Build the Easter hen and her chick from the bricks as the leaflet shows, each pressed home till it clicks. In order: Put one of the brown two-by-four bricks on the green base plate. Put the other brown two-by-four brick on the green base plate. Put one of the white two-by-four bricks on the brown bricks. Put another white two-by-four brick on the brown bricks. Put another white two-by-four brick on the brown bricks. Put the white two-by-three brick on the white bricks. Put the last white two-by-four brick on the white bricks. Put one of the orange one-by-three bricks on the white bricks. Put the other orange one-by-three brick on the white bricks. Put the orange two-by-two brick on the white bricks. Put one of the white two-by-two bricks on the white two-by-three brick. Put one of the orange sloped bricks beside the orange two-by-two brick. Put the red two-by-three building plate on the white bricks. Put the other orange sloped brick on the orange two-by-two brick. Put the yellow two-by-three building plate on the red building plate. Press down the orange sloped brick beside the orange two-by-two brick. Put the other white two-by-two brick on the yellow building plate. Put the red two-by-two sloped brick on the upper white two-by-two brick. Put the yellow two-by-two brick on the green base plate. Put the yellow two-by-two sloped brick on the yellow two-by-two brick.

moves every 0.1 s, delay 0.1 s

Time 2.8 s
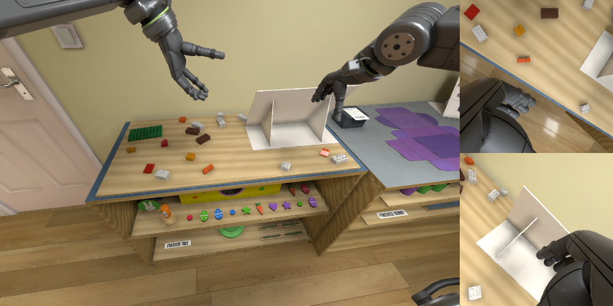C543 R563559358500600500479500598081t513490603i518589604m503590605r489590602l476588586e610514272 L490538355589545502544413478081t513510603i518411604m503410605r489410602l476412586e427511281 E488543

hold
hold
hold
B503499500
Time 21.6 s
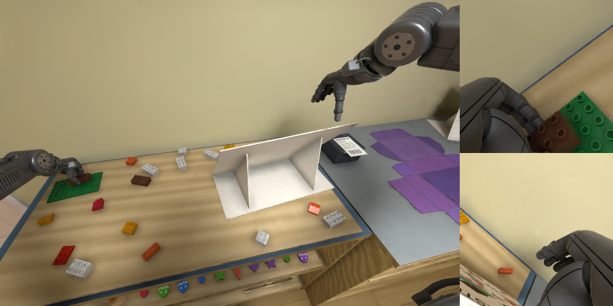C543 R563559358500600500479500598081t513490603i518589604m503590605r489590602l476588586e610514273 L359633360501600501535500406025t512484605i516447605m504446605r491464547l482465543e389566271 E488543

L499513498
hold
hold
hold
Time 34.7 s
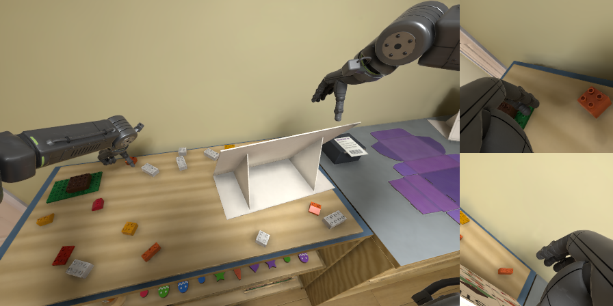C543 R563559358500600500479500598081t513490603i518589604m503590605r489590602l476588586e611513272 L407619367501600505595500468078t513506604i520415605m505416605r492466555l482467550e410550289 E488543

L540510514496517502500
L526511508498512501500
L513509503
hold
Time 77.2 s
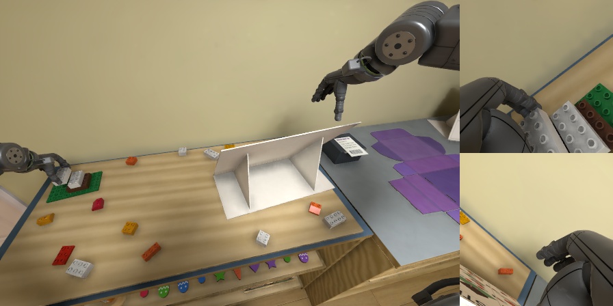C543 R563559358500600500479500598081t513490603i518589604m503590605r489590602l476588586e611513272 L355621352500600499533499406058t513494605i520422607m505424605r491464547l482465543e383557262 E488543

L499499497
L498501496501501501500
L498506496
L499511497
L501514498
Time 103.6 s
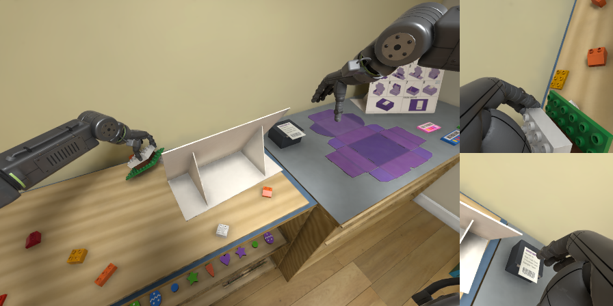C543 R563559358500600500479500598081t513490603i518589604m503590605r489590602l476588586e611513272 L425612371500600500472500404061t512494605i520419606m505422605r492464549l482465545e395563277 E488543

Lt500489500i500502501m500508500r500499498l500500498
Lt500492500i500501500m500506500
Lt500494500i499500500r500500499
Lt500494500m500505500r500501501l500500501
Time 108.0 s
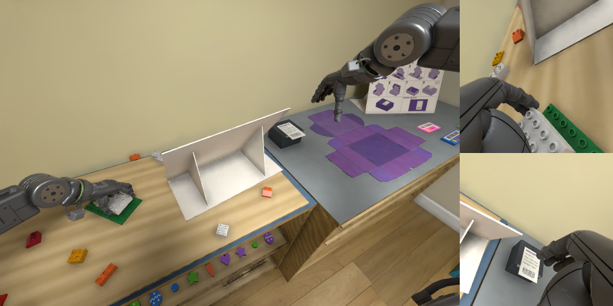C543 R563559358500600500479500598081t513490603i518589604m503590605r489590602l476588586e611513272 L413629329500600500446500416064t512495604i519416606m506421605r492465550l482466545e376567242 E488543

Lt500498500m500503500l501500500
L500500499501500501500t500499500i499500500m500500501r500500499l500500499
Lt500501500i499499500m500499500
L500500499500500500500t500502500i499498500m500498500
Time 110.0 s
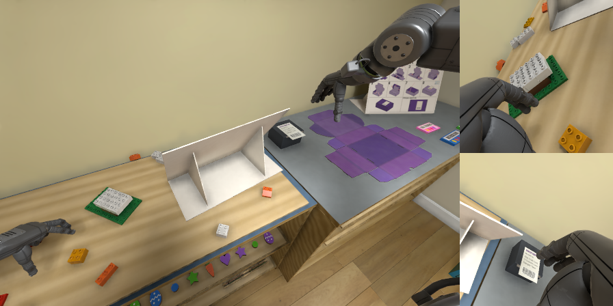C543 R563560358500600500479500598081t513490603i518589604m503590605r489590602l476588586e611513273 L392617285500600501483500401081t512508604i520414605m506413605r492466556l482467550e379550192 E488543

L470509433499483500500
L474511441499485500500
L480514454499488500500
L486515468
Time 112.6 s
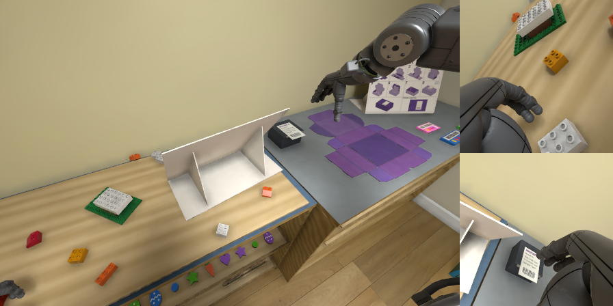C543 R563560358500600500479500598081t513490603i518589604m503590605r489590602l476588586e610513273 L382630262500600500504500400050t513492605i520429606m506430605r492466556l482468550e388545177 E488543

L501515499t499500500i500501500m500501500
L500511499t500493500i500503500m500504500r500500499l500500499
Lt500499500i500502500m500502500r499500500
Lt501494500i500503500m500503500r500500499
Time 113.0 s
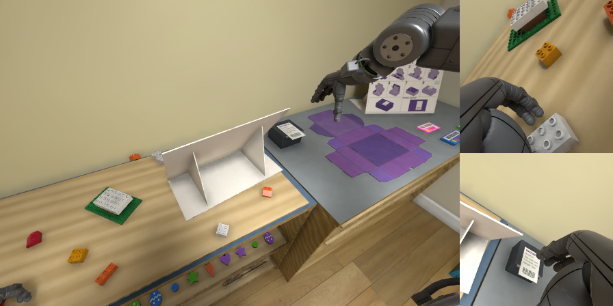C543 R563560358500600500479500598081t513490603i518589604m503590605r489590602l476588586e610513273 L382634262500600500504500400042t513487605i520432606m506433605r492466555l482467550e387547179 E488543

Lt500501500m499500500r500500501
Ll500500501
Lm500499500
hold
L501500499t500497500i500503500m500503500
L501501499t500495500i500505500m500505500r500500499
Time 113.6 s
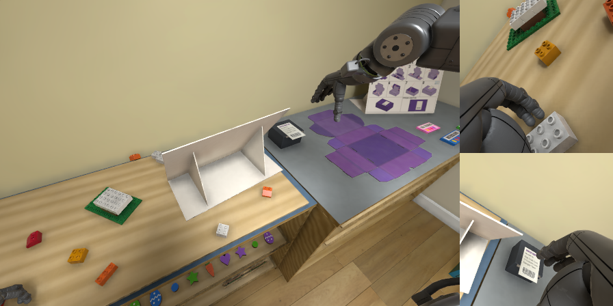C543 R563560358500600500479500598081t513490603i518589604m503590605r489590602l476588586e610513273 L382634262500600500504500400041t513487605i520434606m505434605r492466556l482467550e387547179 E488543

L501503499t500495500i500506500
Lt500495500i500506500m500505500
Lt500496500i500506500m500505500
L500500500t500496500i500504500m500505500
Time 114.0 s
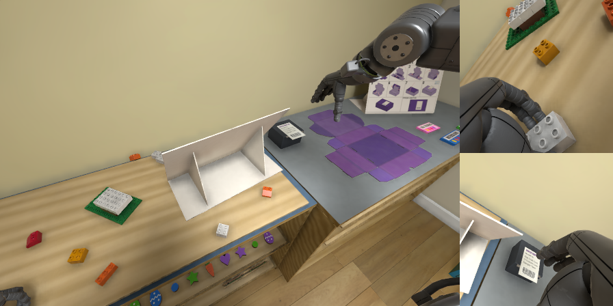C543 R563560358500600500479500598081t513490603i518589604m503590605r489590602l476588586e610513273 L382635262500600500504500400030t513482605i520440606m505440605r492466555l482467550e387548179 E488543

L500499500t500499500i500502500m501500500
L500494500t501488497i499507498m500504498r500500499l500500499
L501487502t502477493i499512497m499509497r500500498l501500498
L503479510500501500500t503470489i498516495m499513495r500500497e501496499
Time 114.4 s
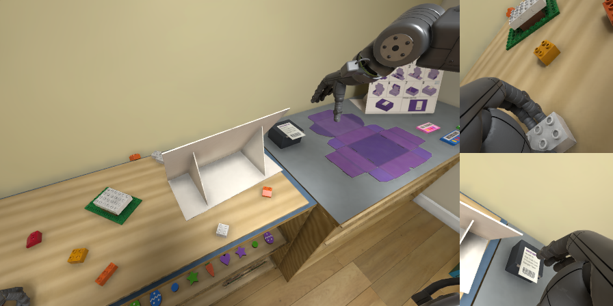C543 R563560358500600500479500598081t513490603i518589604m503590605r489590602l476588586e611513273 L382634262500600500504500400027t513481604i520442606m505441605r492467554l482467549e387547179 E488543

L506474521500503500500l501500498e496499506
L509472538500506500500t503471489i498517495m500514495r500500498l501500498e487507519
L513473552500509500500r500500498l501500498e479511533
L515475563500510500500r500500498l500500498e474517545
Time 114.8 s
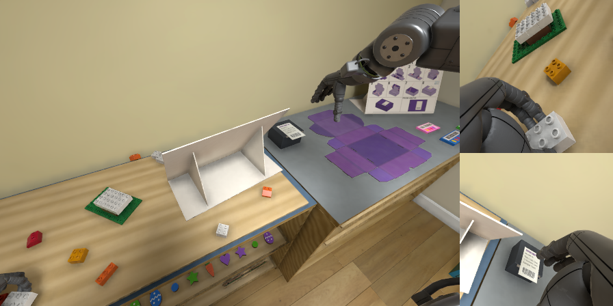C543 R563560358500600500479500598081t513490603i518589604m503590605r489590602l476588586e610513273 L384626272500600500499500400026t512480604i521442606m506441605r492467552l483467547e384548183 E488543

L517478569500511500500e473519556
L518481572500511500500t504471489r500500498l500500498
L518484574501511500500
L519487575501512500500
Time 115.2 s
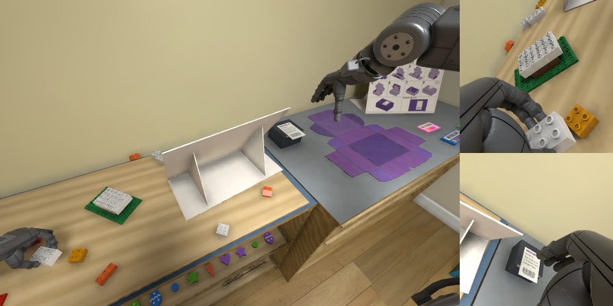C543 R563559358500600500479500598081t513490603i518589604m503590605r489590602l476588586e611513273 L389619295500600499486499401026t512480604i521442606m506441605r492467549l482467545e375554201 E488543

L519490575501512500500r500499499l500499499
L519493575501512500500
L518497573501511500500e501514576
L517501566501510500500e506511570
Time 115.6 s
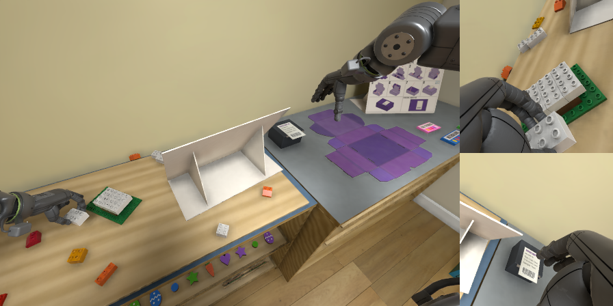C543 R563559358500600500479500598081t513490603i518589604m503590605r489590602l476588586e611513272 L395617318500600499473499404026t512480604i521442606m506441605r492466549l482466544e372559225 E488543

L514506556501509500500r500499499l500499499e509509561
L510510540
L506512525501504501500
L503509512
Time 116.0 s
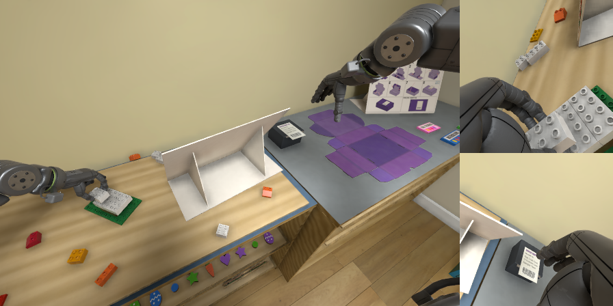C543 R563560358500600500479500598081t513490603i518589604m503590605r489590602l476588586e611513272 L399619334501600499466499406026t512480604i521442606m506441605r492465548l482466543e375562241 E488543

Lt505471489r499499499l500499500
hold
hold
hold
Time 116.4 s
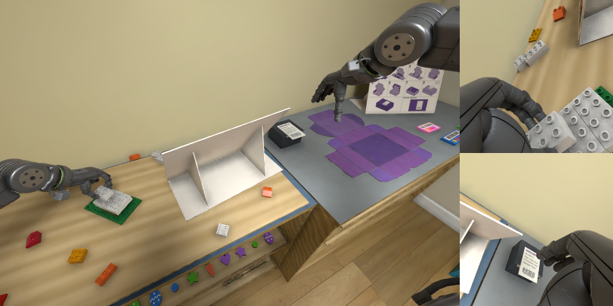C543 R563559358500600500479500598081t513490603i518589604m503590605r489590602l476588586e611513272 L399621335500600500465500406026t514480604i521442606m506442605r491464547l481465543e375563242 E488543

L499502499501499499500
L498504499501498497500
L498506499
L499506499
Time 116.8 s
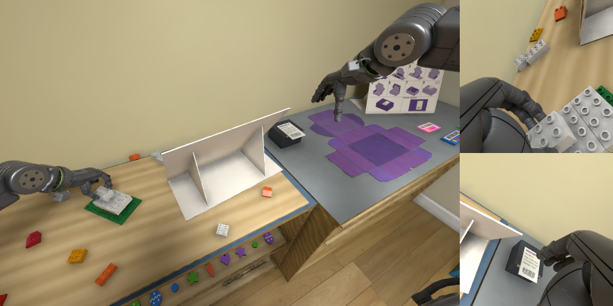C543 R563559358500600500479500598081t513490603i518589604m503590605r489590602l476588586e611513272 L399622335502600500466501406026t514480604i521442606m506442605r491464547l481465543e375563242 E488543

hold
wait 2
L501502499
L501504499
L500506499
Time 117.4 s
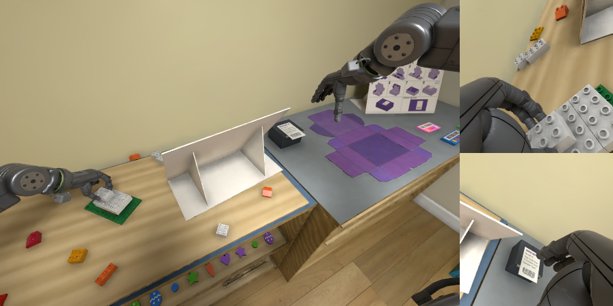C543 R563559358500600500479500598081t513490603i518589604m503590605r489590602l476588586e611513272 L399623335503600501467501406026t514480604i521442606m506442605r491464547l481465543e375564242 E488543

L500508499
L500510499
L500511499
hold
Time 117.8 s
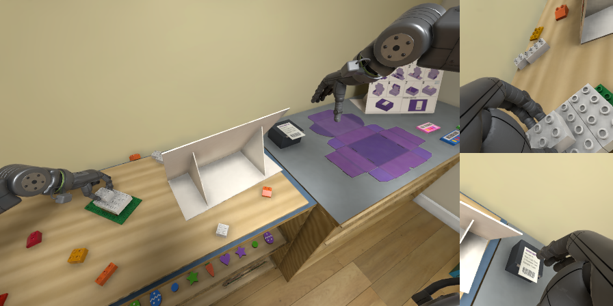C543 R563560358500600500479500598081t513490603i518589604m503590605r489590602l476588586e610513273 L398624336503600501467502406026t514480604i521442606m506442605r491464547l481465543e375564243 E488543

L500508499
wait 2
L500505499t501484496i498509498m499507498
L500503499500500500500t500499500i500500501m500500501
L500502499t500501500i500499500m500499500
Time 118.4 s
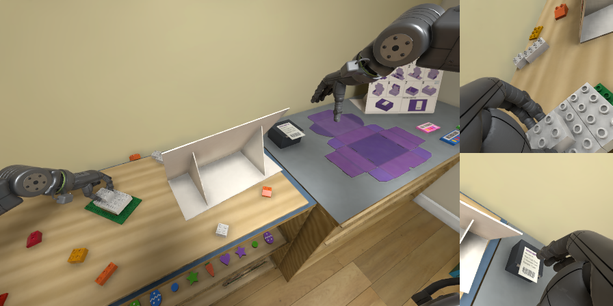C543 R563560358500600500479500598081t513490603i518589604m503590605r489590602l476588586e610513273 L399624336503600501467502406027t513482604i520442606m506442605r491464547l481465543e375564243 E488543

L499500499t500501500i500498500m500498500
Lt500501500i500498500m500498500
L500496499t500502500i500497500m500497500
L501492499t500508499i500492499m500492500r500500502l500502502
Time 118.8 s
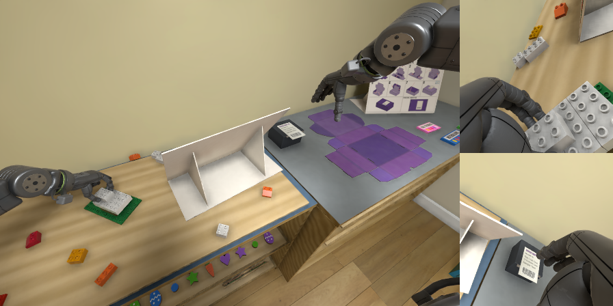C543 R563559358500600500479500598081t513490603i518589604m503590605r489590602l476588586e611513272 L399624335503600501467502406032t513484605i521439606m506439605r491464547l481465543e375564242 E488543

L502486501t500511499i500488499m500487500r500501503l500501502
L506481508501500501500t500513500i500485499m500484500r500502506l501502504
L511477518501500502500t499509500m500490500
L520479532501501504500i499495500r500500503l500500501
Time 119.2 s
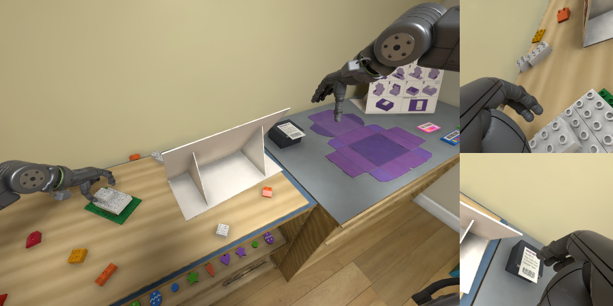C543 R563559358500600500479500598081t513490603i518589604m503590605r489590602l476588586e611513272 L400619338502600501467502406061t513497604i521424605m506423605r491466552l482467547e376563244 E488543

L528482545501501506500r500500502l500500501
L534488555502502507500l501501502e525497557
L538494561503502508500r500500502
L540499564503502508500l500500501
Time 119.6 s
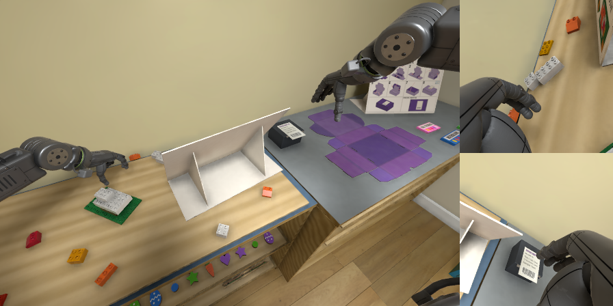C543 R563559358500600500479500598081t513490603i518589604m503590605r489590602l476588586e611513272 L409615353496600502465501406064t512499604i520423605m506422605r491466555l482468549e382562259 E488543

L541503565503502508500l500500501
L541507565504502508500
L539511562504502508500
L535514555504502508500
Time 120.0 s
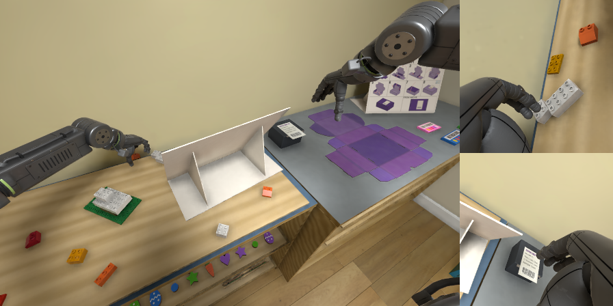C543 R563559358500600500479500598081t513490603i518589604m503590605r489590602l476588586e611513272 L421617374487599505463500407064t512499604i520423605m506422605r491466555l482468550e398564279 E488543

L530517546503501507500
L521517532
L513516520502501503500
L506511510
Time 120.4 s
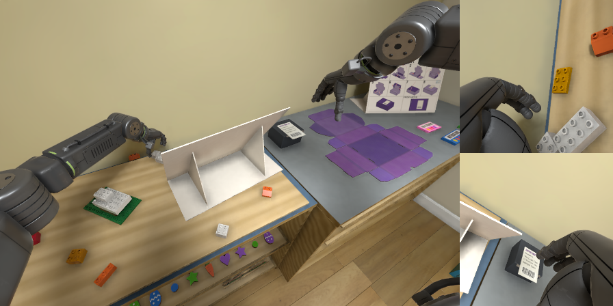C543 R563559357500600500479500598081t513490603i518589604m503590605r489590602l476588586e610513271 L428622387482598507461499408064t512499604i520423605m506422605r491466555l482468550e414567290 E488543

hold
L500503500
hold
hold
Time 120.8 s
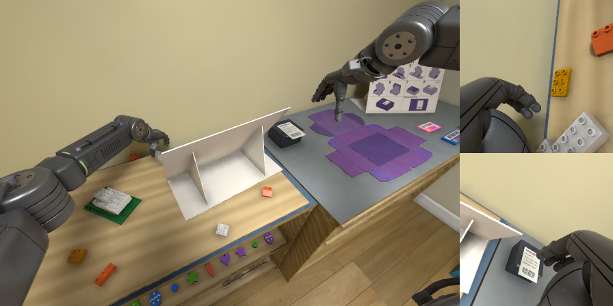C543 R563559358500600500479500598081t513490603i518589604m503590605r489590602l476588586e611513271 L429624388481598508461500408064t512499604i520423605m506422605r491466555l482468550e417568291 E488543

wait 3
L499499497
hold
hold
L499499497
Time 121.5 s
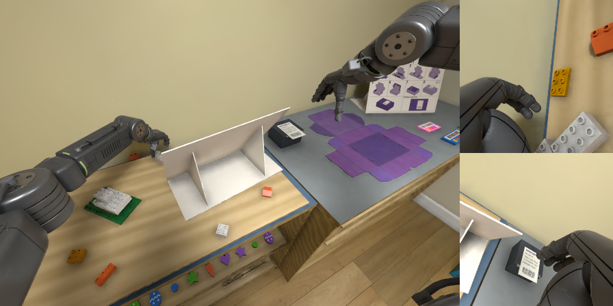C543 R563559358500600500479500598081t513490603i518589604m503590605r489590602l476588586e610513271 L429624388481598508461500408064t512499604i520423605m506422605r491466555l482468550e416568291 E488543

hold
hold
L500499498
hold
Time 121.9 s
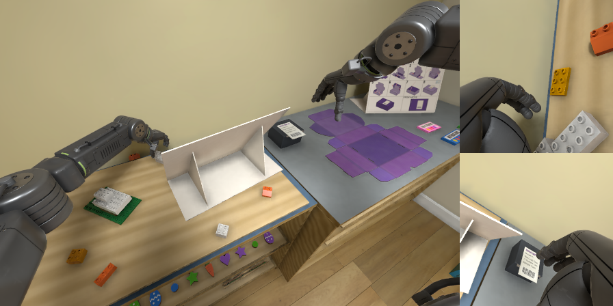C543 R563559358500600500479500598081t513490603i518589604m503590605r489590602l476588586e611513271 L429624388481598508461500408064t512499604i520423605m506422605r491466555l482468550e416568291 E488543

L500501498t500493500i500506500m499505500
L499506498500499500500
L498513497t500493500i500505500m500505500
L498519497t500494500i500505500m500505500
L499522497t500495500i500505500m500505500
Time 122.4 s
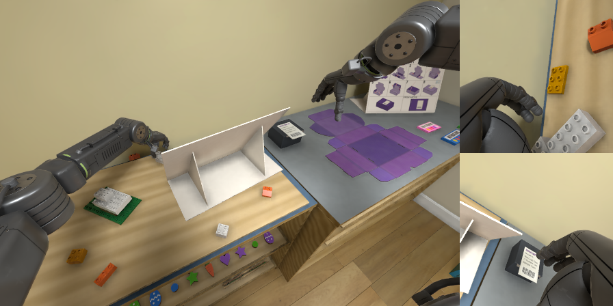C543 R563559358500600500479500598081t513490603i518589604m503590605r489590602l476588586e610513272 L429627388481598508462500408049t512491604i520430605m505428605r491466555l482468550e416570291 E488543

L499521498t500495500i500505500m500505500
L500518498t500496500i500505500m500505500
L499513498t500496500i500505500m500505500
L500509498t500497500i500505500m500505500
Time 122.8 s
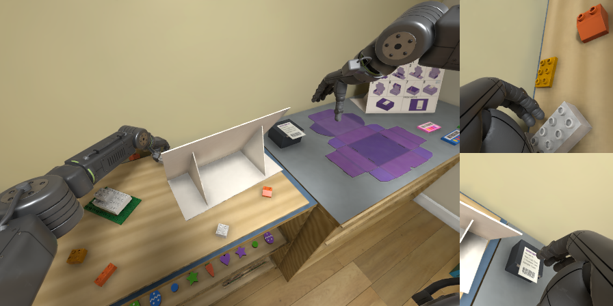C543 R563559358500600500479500598081t513490603i518589604m503590605r489590602l476588586e610513271 L429633387481598508462500408037t512485604i520436605m505435605r491466555l482468550e419574291 E488543

Lt500497500i500505500m500505500
Lt500497500i500505500m500505500
L500500498t500497500i500505500m500505500
Lt500501500i501500500m500505500
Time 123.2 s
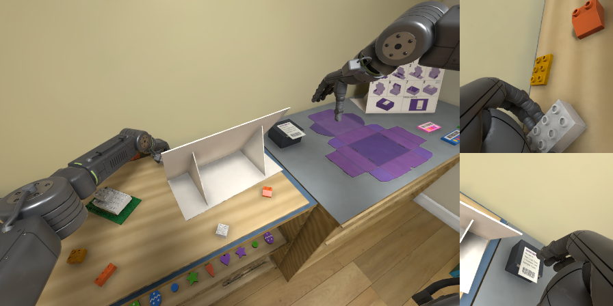C543 R563559358500600500479500598081t513490603i518589604m503590605r489590602l476588586e610513271 L429635388481598508462500408030t512483604i520441605m505441605r491466555l482468550e420574291 E488543

Lt501500500i500501500m500501500
Lt501488498i499506499m500504499r500500499l500499500
Lt502476494i499511497m500509496r500500497l501499498
Lt503470490i498514496m499513495
Li498514495l501500498
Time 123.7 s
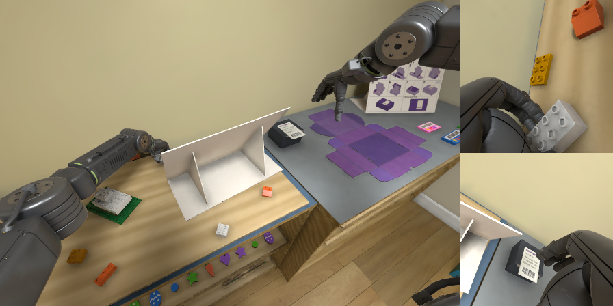C543 R563559358500600500479500598081t513490603i518589604m503590605r489590602l476588586e610513272 L429635387481598508462500408026t513481604i520442605m505442605r491466553l482467548e420574291 E488543

Lt503471490i498516495m499514495r500500498l500500498
L499495498r500500498
L499487496r500500498l500500498e493491499
L496478488e476484493
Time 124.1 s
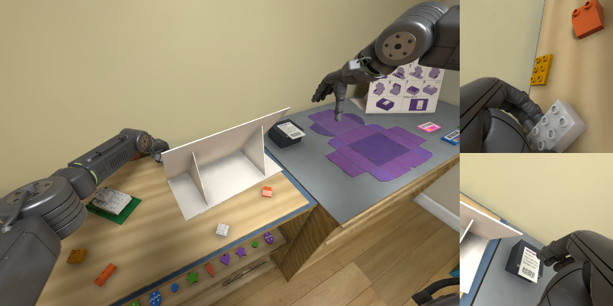C543 R563559358500600500479500598081t513490603i518589604m503590605r489590602l476588586e610513271 L428634387481598508462500408026t513481604i519443605m504443605r492466551l482467546e419574291 E488543

L491469474500499500500r500500498l500499498
L485467456
L480466440
L477469429499499499500t502471489r500499498l500499499
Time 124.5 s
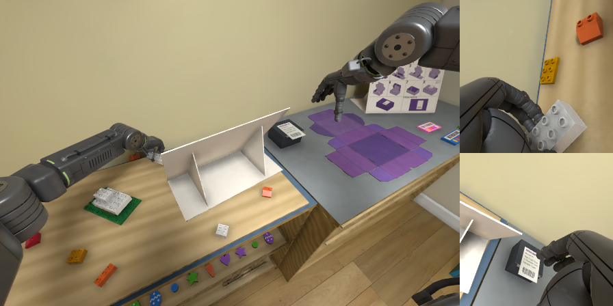C543 R563559357500600500479500598081t513490603i518589604m503590605r489590602l476588586e611513271 L425624377480598508462500407026t513481604i519443605m504443605r492466549l482466544e402567282 E488543

L475472423499498499500
L475477420
L474481419e453487432
L476486422499499500500e461489432
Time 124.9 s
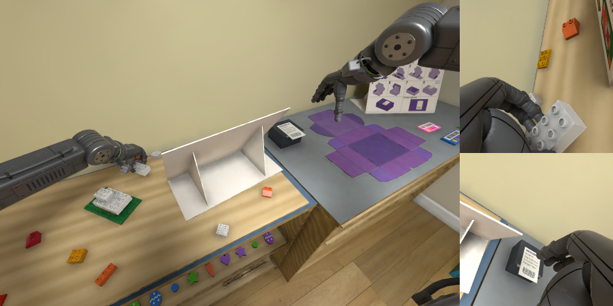C543 R563559358500600500479500598081t513490603i518589604m503590605r489590602l476588586e611513272 L418617353481598508464501407026t512481604i519443605m504443605r492465548l482465543e383562262 E488543

L478492429499498500500e470489438
L482499442e479495448
L487506459
L492508475
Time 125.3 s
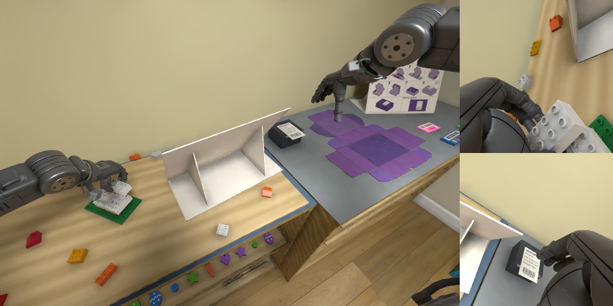C543 R563559358500600500479500598081t513490603i518589604m503590605r489590602l476588586e611513272 L412615334480598508466501406026t512481604i519443605m504443605r492465548l482465543e375560245 E488543

hold
hold
hold
hold
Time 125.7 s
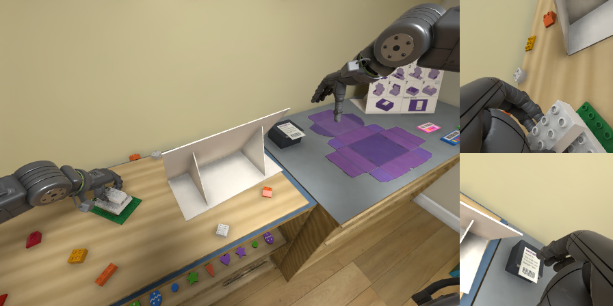C543 R563560358500600500479500598081t513490603i518589604m503590605r489590602l476588586e611513272 L410617331480598507466500406026t512481604i519443605m504443605r492465548l482465543e375560242 E488543

hold
hold
hold
L501500500
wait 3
L502500498
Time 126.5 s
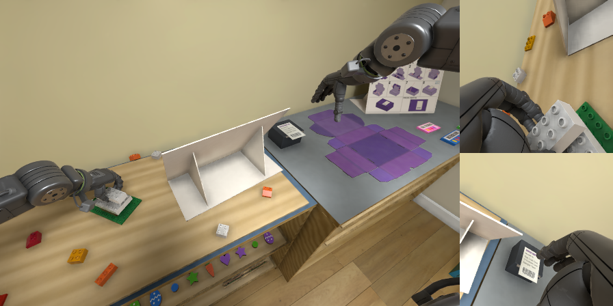C543 R563560358500600500479500598081t513490603i518589604m503590605r489590602l476588586e611513272 L411617331480598507466500406026t512481604i519443605m504443605r492465548l482465543e375560242 E488543

L503501498
L503506498500501500500
L502511498
L500514499
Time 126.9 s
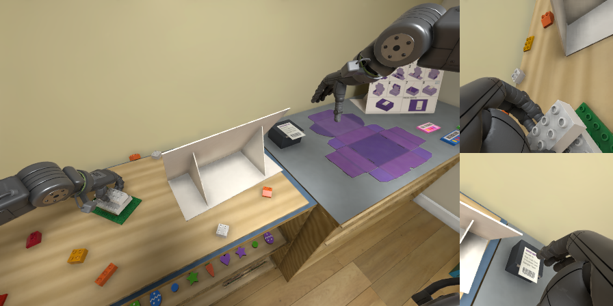C543 R563560358500600500479500598081t513490603i518589604m503590605r489590602l476588586e611513272 L411619331480598507465500406026t512481604i519443605m504443605r492465548l482465543e375561242 E488543

L498513500
L498510500
L498507500
L499504499
